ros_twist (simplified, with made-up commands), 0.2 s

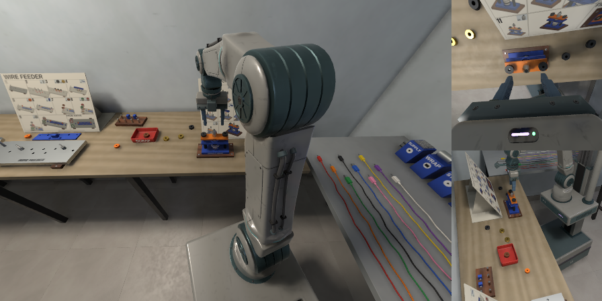R 497 -1 181, 0 0 -100, -31 -95 0, 59. Camera -1 123 555, 64 -23 -73, -33 -94 0

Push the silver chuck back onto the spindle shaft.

twist: {linear: {x: -0.106, y: 0.039, z: 0.176}, angular: {x: 0.00, y: 0.00, z: 0.00}}
gripper: {position: 0.084}
